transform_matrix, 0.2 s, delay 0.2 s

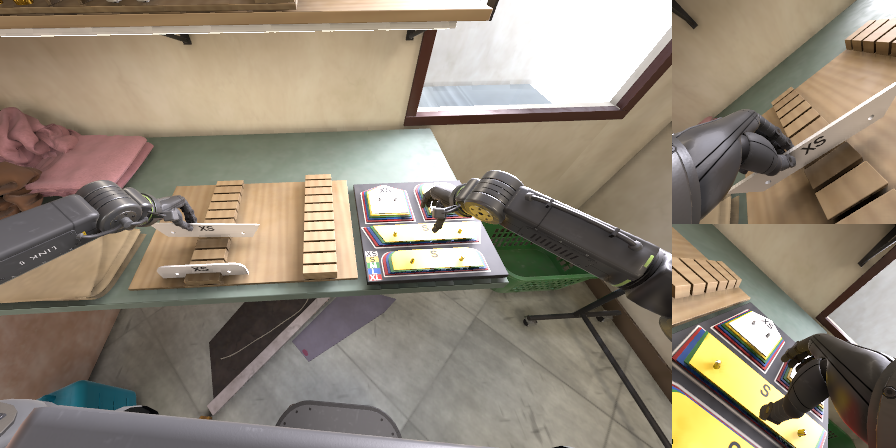R 561 -190 98, 5 7 -100, 98 19 6, 62, tips 13 2 104, 18 77 106, 3 77 105, -11 77 102, -24 79 90. L 500 390 82, 2 -11 -99, -99 -13 0, 0, tips 12 -34 105, 20 -45 106, 5 -46 105, -9 -34 51, -17 -33 46. Base. Head 4 51. Camera 129 7 582, 63 5 -78, 8 -100 0
right matrix: -0.192 0.980 0.049 0.561 0.980 0.189 0.067 -0.190 0.057 0.061 -0.997 0.098; gripper: 0.062; thumb: 0.013 0.002 0.104; index: 0.018 0.077 0.106; middle: 0.003 0.077 0.105; ring: -0.011 0.077 0.102; little: -0.024 0.079 0.090
left matrix: 0.130 -0.991 0.018 0.500 -0.985 -0.131 -0.112 0.390 0.113 -0.003 -0.994 0.082; gripper: 0.000; thumb: 0.012 -0.034 0.105; index: 0.020 -0.045 0.106; middle: 0.005 -0.046 0.105; ring: -0.009 -0.034 0.051; little: -0.017 -0.033 0.046
base: 0.000 0.000 0.000
head: 0.076 0.890

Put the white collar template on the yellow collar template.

right matrix: -0.251 0.911 0.329 0.555 0.962 0.273 -0.022 -0.167 -0.110 0.310 -0.944 0.124; thumb: 0.013 0.001 0.104; little: -0.024 0.079 0.091
left matrix: 0.103 -0.995 -0.014 0.524 -0.971 -0.097 -0.216 0.328 0.214 0.036 -0.976 0.135; thumb: 0.014 -0.050 0.099; index: 0.019 -0.036 0.102; middle: 0.004 -0.040 0.102; ring: -0.009 -0.035 0.048; little: -0.018 -0.034 0.043
head: 0.078 0.890
